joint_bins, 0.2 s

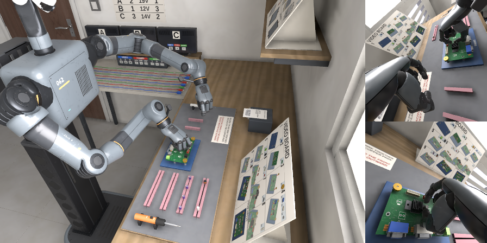R joints 36 4 -73 86 -5 -97 101, 480 107 849, 6 0 -100, 93 -37 6, 5, tips 17 31 107, 25 61 109, 6 44 69, -13 41 61. L joints 20 75 -31 105 95 -51 -37, 537 312 914, 0 0 -100, -55 83 0, 16, tips 17 -23 108, 26 -69 109, 6 -44 75, -13 -40 66. Torso joints 712. Base. Camera 752 -691 1653, -24 75 -61, 96 26 -6

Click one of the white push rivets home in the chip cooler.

128 128 129 130 128 126 127 13 128 128 128 128 128 128 128 128 129 128 128 130 128 128 128 128 128 128 128 43 128 128 128 128 128 128 128 128 128 128 128 128 128 128 128 128
